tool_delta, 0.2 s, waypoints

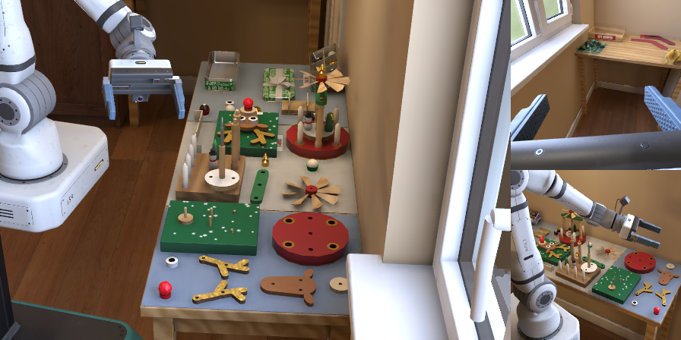R -177 674 1339, 21 25 -95, -97 -9 -24, 110. Camera 1052, 1 51 86, 100 -2 0

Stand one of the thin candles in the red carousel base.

R492467494519493489500
